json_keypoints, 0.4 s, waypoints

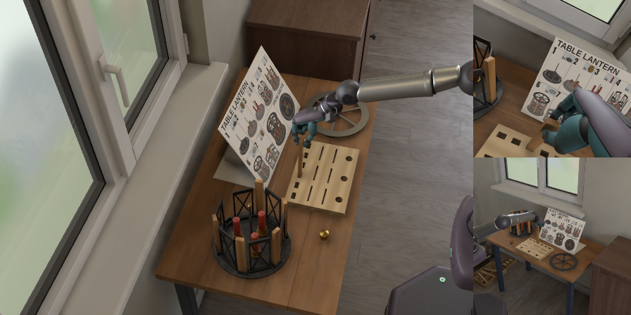R 644 -189 191, 6 26 -96, 100 -6 5, 1, tips 15 33 124, 16 55 125, 6 44 68, -9 40 60, -21 39 55. Base. Camera 410 1055 1631, 22 -60 -77, -96 -28 -5
{"arm": {"points": [636.3, -219.6, 307.1, 633.1, -188.2, 190.9, 654.5, -189.5, 191.9], "thumb": [15.1, 33.0, 124.2], "index": [16.2, 54.7, 125.5], "middle": [6.3, 44.1, 68.3], "ring": [-9.5, 40.1, 60.4], "little": [-20.6, 38.8, 54.7]}, "base": [0.0, 0.0, 0.000]}

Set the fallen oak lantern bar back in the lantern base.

{"arm": {"points": [636.7, -219.4, 346.6, 634.1, -188.1, 230.4, 654.1, -189.3, 231.3], "thumb": [16.1, 46.7, 120.0], "index": [18.2, 42.0, 120.4], "middle": [6.3, 44.1, 64.4], "ring": [-10.4, 41.1, 57.5], "little": [-20.9, 39.8, 52.1]}, "base": [0.1, 0.0, 0.000]}
